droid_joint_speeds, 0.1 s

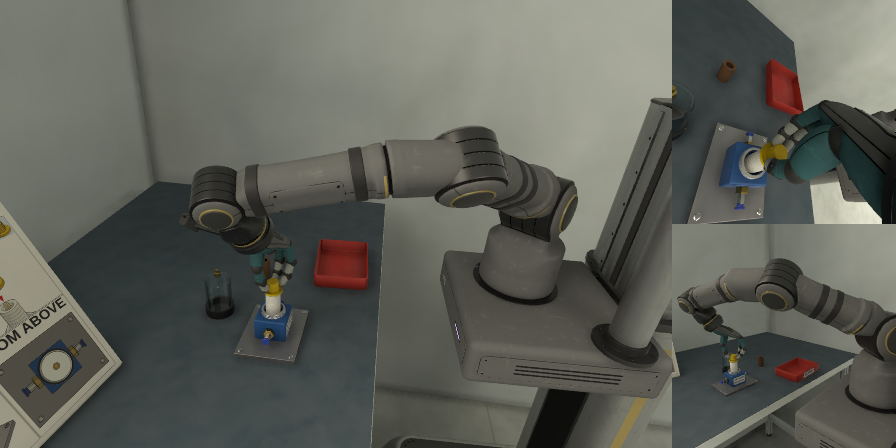R joints -51 61 -53 61 16 100 128, 492 124 959, 0 0 -100, -52 -85 0, 17, tips 13 23 104, 18 52 105, 4 54 105. Torso joints 560. Base. Camera 362 700 1371, 5 -89 -46, -100 -8 5

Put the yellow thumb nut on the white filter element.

[0.00, 0.00, 0.00, 0.00, 0.00, 0.00, 0.00, 0.67, 0.000, 0.000, 0.000, -0.008, 0.028, 0.000, 0.000, 0.000, 0.000, 0.000, 0.000, 0.000, 0.00]
